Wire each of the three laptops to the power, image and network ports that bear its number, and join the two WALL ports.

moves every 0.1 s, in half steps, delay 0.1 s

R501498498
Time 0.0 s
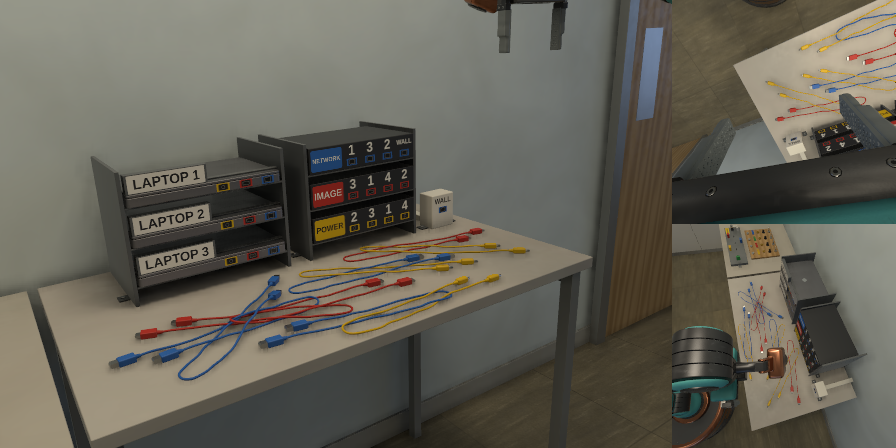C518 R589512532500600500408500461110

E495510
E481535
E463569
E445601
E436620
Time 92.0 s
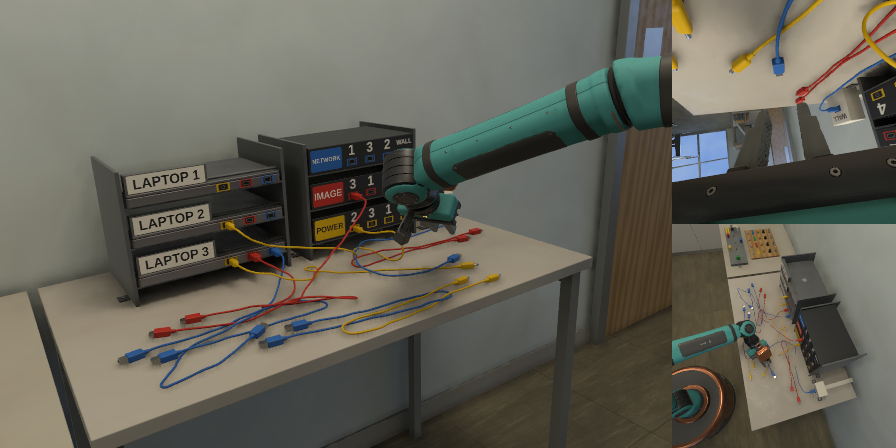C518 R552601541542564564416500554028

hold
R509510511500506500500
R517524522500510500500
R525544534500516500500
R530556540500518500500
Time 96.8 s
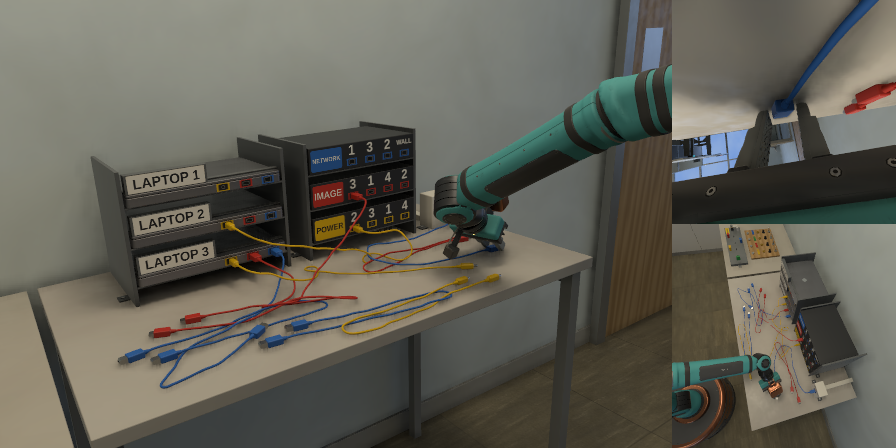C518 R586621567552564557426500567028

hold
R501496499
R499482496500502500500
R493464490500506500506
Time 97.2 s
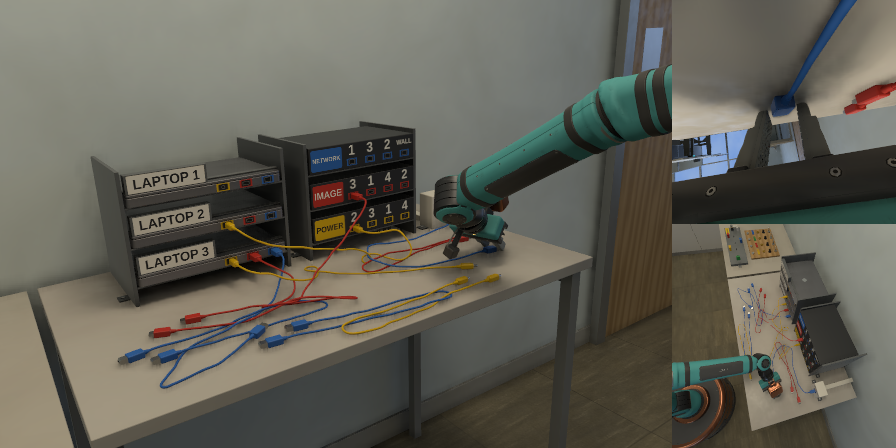C518 R586621567552564557426500567028

R476440473500514500500
R454424453500524500500
R427422426500532500500
R406430405500540500500
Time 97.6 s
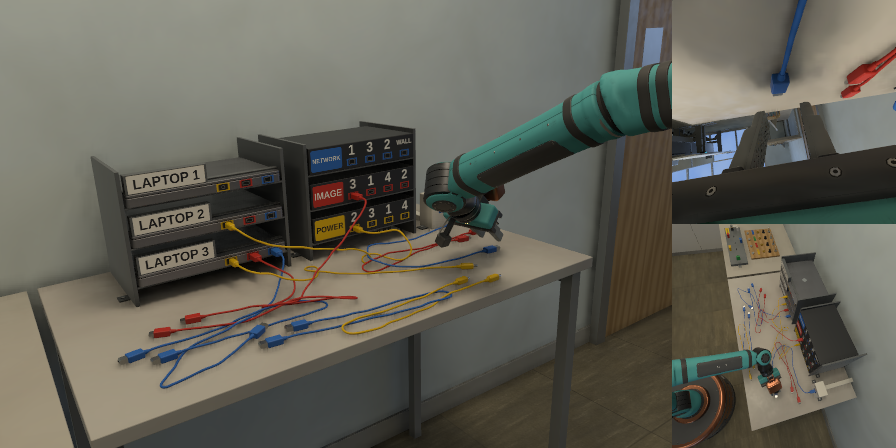C518 R581612563556564552432500573034

R396448391500544500500
R394468389500546500500
R413498402500542500500
R435526422498536499500
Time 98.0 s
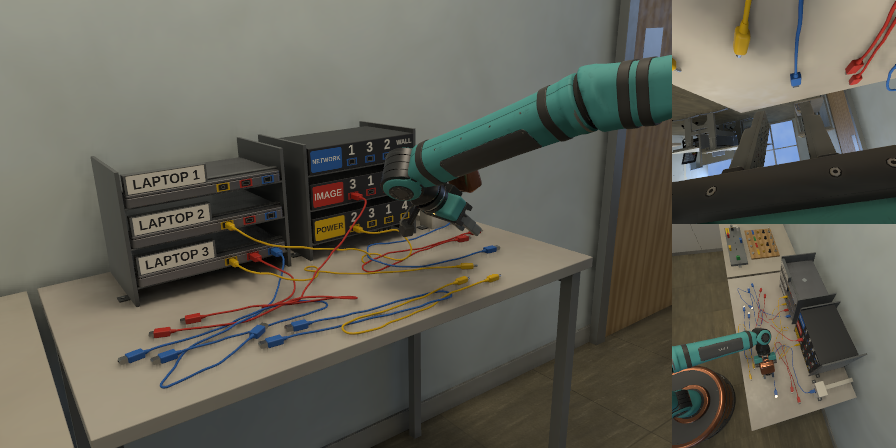C518 R565604546566564539450499587034

R465542452497526501500
R486542473497516501500
R500528491
hold
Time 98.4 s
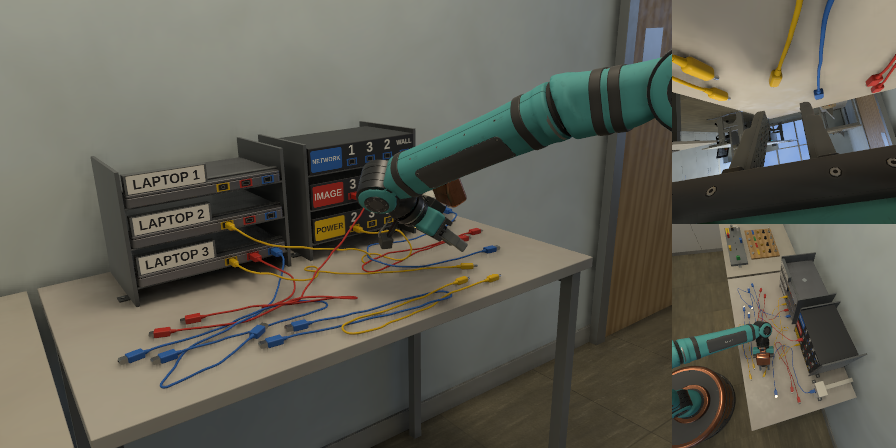C518 R559610539571564529463500593034

hold
R503500499
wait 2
R516514504500500500497
R529528509500498500500
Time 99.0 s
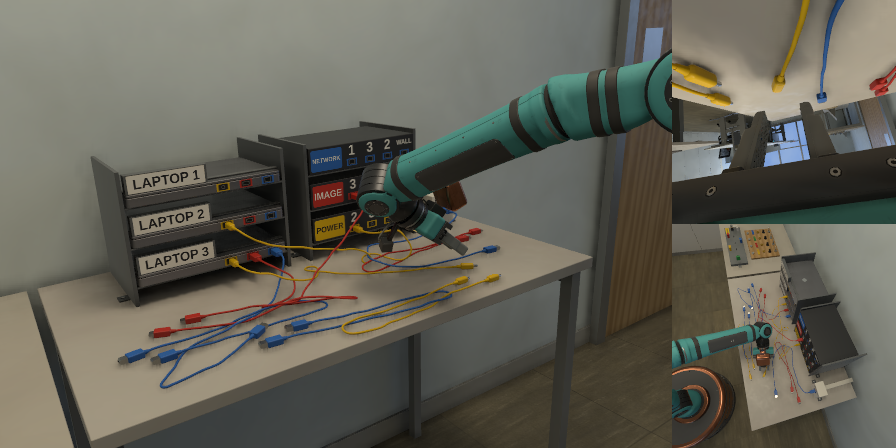C518 R559611538571564528463500593034

R533542513
R528544511
R517540505
R510532502
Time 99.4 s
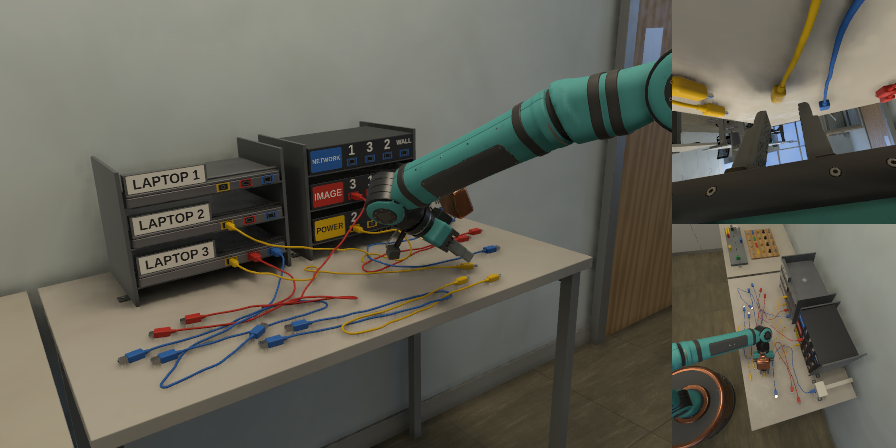C518 R563616540571564529463500593031

R504518500
R503508499502500501469
hold
R503498499
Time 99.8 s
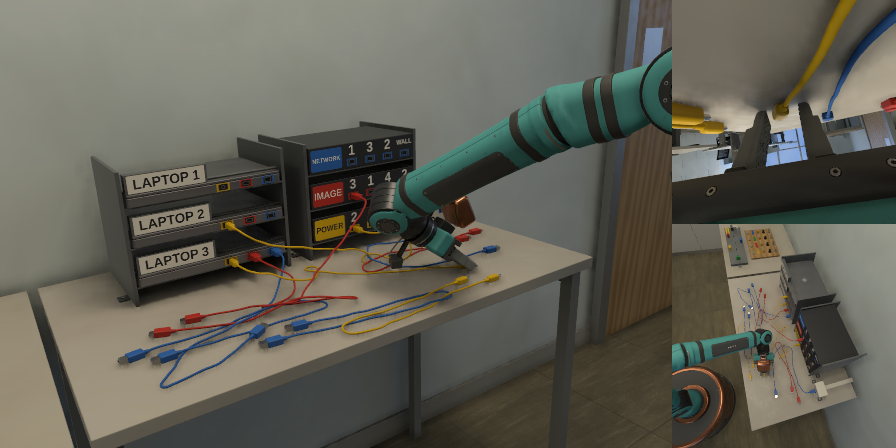C518 R564621540571564529463500593027

hold
R503496499
R503488499
R503476499
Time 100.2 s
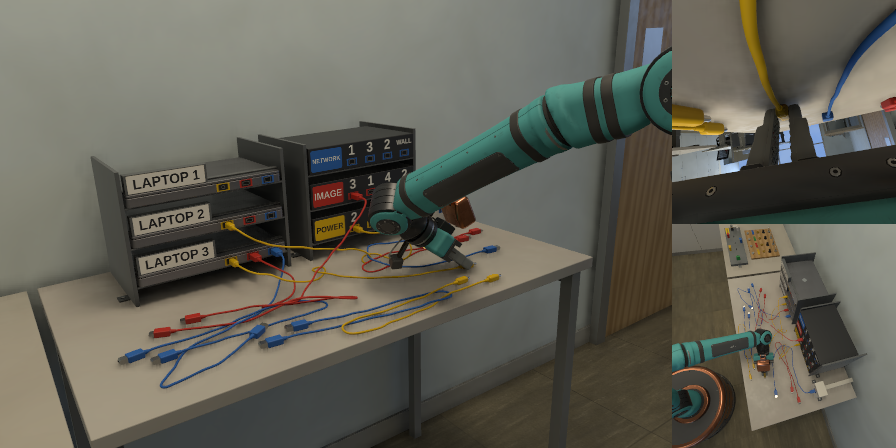C518 R564621540571564529463499593012

R503460499
R503450499
R503450499
R503456499
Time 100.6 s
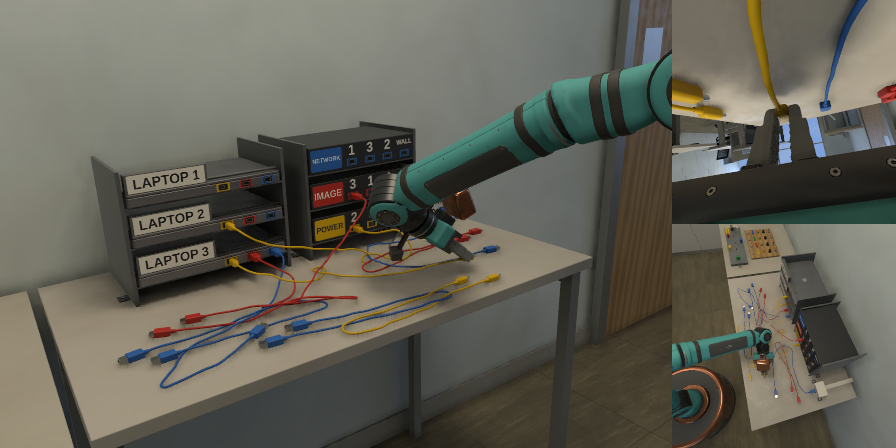C518 R564615540571564529463499593012

R503472499
R502484501
hold
hold
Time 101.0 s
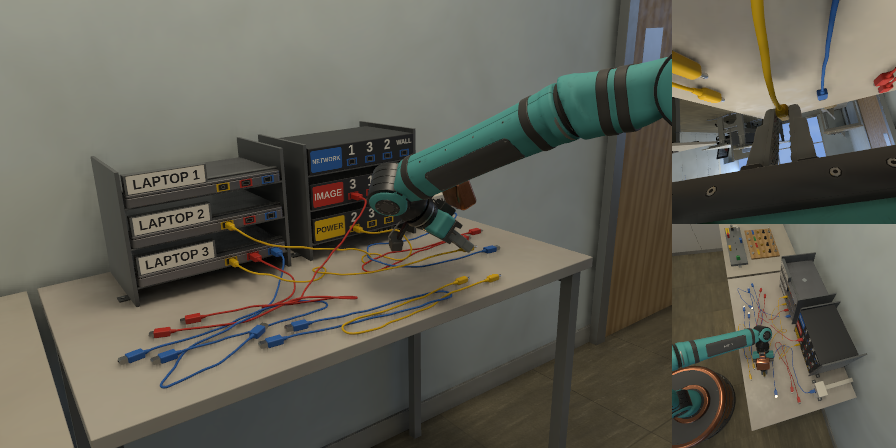C518 R564611540571564529463499593012

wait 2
R500484500500494500500
R496470505500486500500
R486456514500468500500
R474450526500450500500
